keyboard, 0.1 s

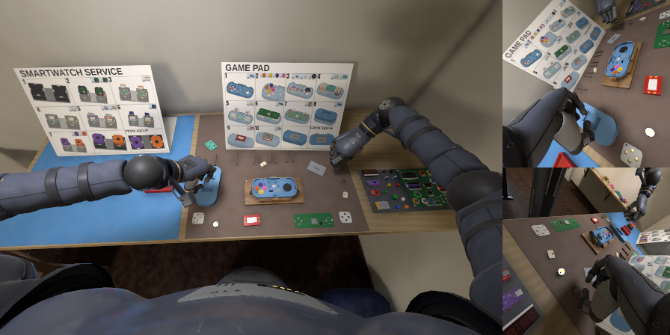R 311 616 400, -1 100 0, -91 -1 -41, 4, tips 18 33 106, 18 61 108, 7 43 74, -10 40 66, -21 39 59. L -143 564 290, 0 100 0, -61 0 -79, 4, tips 18 -34 106, 18 -61 108, 7 -44 74, -10 -41 66, -22 -39 60. Base. Head 4 58. Camera 652, 0 85 53, 100 0 0

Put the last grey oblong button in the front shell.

R> f1 L> x1
